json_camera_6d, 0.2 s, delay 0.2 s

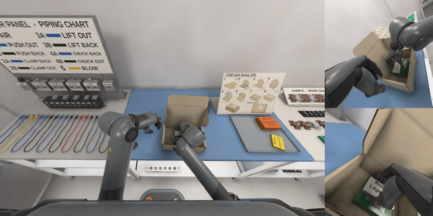R 114 159 659, -4 64 77, 8 -76 64, 47, tips 17 14 124, 26 77 125, 6 77 124, -15 77 121. L -40 101 528, 16 54 83, -74 62 -27, 21, tips 17 -28 124, 25 -65 125, 6 -66 125, -14 -66 121. Base. Head 0 49. Camera 1515, 0 -66 -75
{"right": {"position": [0.114, 0.159, 0.659], "rotation": [-0.996, -0.090, 0.019, 0.081, -0.762, 0.642], "gripper": 0.047, "thumb": [0.017, 0.014, 0.124], "index": [0.026, 0.077, 0.125], "middle": [0.006, 0.077, 0.124], "ring": [-0.015, 0.077, 0.121]}, "left": {"position": [-0.040, 0.101, 0.528], "rotation": [0.657, 0.566, -0.497, -0.737, 0.621, -0.267], "gripper": 0.021, "thumb": [0.017, -0.028, 0.124], "index": [0.025, -0.065, 0.125], "middle": [0.006, -0.066, 0.125], "ring": [-0.014, -0.066, 0.121]}, "base": [0.000, 0.000, 0.000], "head": [-0.001, 0.849]}

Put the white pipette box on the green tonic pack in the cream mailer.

{"right": {"position": [0.115, 0.160, 0.659], "rotation": [-0.996, -0.090, 0.019, 0.081, -0.762, 0.643], "gripper": 0.063, "thumb": [0.017, 0.006, 0.124], "index": [0.027, 0.085, 0.125], "middle": [0.006, 0.085, 0.124], "ring": [-0.016, 0.085, 0.121]}, "left": {"position": [-0.039, 0.101, 0.528], "rotation": [0.657, 0.566, -0.497, -0.737, 0.621, -0.267], "gripper": 0.021, "thumb": [0.017, -0.028, 0.124], "index": [0.025, -0.066, 0.125], "middle": [0.006, -0.066, 0.125], "ring": [-0.014, -0.066, 0.121]}, "base": [0.000, 0.000, 0.000], "head": [-0.003, 0.849]}
